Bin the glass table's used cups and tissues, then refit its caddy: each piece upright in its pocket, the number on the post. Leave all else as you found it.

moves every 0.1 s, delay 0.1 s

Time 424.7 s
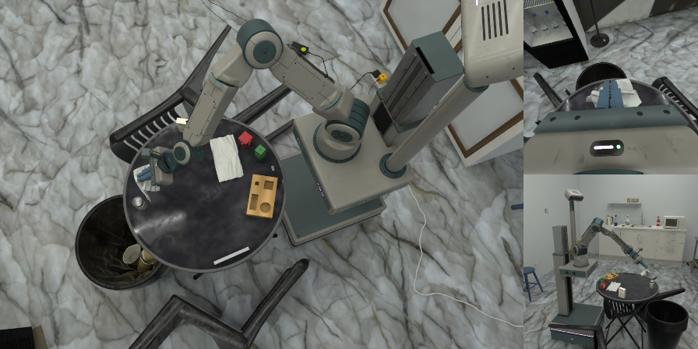C571 R409784342424563487483500599002e505692398

R460489458499495502500
R459495458499495502500
R460504458500495502500
R460513460500495502500
R463523463499495502500
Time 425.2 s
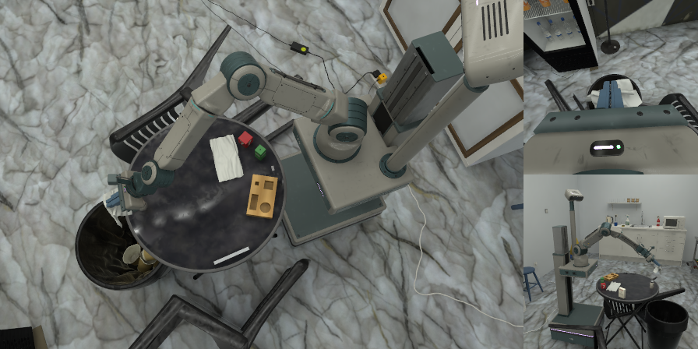C571 R389781320423561480475501597002e495702382

R466533467499496503500
R470541471499496503500
R474547475500496502500
R476550478500496502500
R478550480499496502500
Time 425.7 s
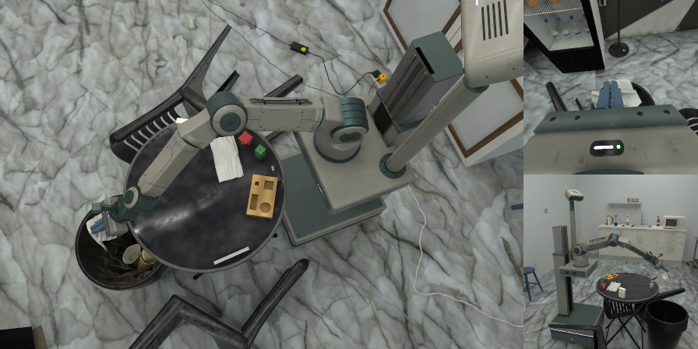C571 R373799304423558473467500595002e483726369

R481547482499496502500
R484540486500497502500
R489527491
R493516496
R497506499
